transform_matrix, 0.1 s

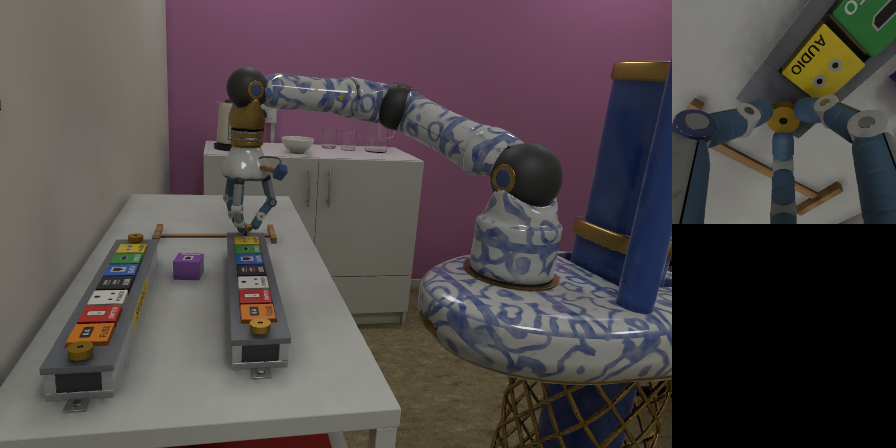R 491 -242 928, 0 -1 -100, 100 10 0, 20, tips 0 -18 146, 16 8 146, -16 8 147. Base. Camera 601 731 1214, -28 -92 -28, -96 27 6
matrix: -0.097 0.995 0.000 0.491 0.995 0.097 -0.011 -0.242 -0.011 -0.001 -1.000 0.928; gripper: 0.020; thumb: 0.000 -0.018 0.146; index: 0.016 0.008 0.146; middle: -0.016 0.008 0.147
base: 0.000 0.000 0.000

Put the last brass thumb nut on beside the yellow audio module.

matrix: 0.396 0.918 0.001 0.491 0.918 -0.396 -0.017 -0.242 -0.015 0.008 -1.000 0.924; gripper: 0.005; thumb: 0.000 -0.008 0.142; index: 0.006 0.002 0.141; middle: -0.005 0.001 0.141
